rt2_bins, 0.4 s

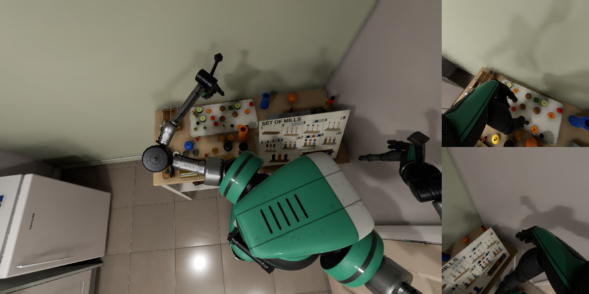R 328 -109 439, 16 52 -84, 87 -47 -13, 96, tips 15 -12 123, 21 106 124, 4 106 125, -13 107 122, -28 104 102. L 310 523 287, 37 -32 -87, 0 -94 34, 21, tips 16 -22 124, 15 -72 125, 6 -43 74, -10 -40 66, -21 -39 60. Base. Camera -104 110 1070, 24 28 -93, 59 -80 -9

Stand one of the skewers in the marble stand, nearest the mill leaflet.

0 128 128 128 128 128 128 0 128 128 128 128 128 128 128 128 128 128 128 128 128 128 128 89 180 88 140 162 173 200 128 128 128 128 128 128 128 128 128 128 128 128 128 128 128 128 128 128
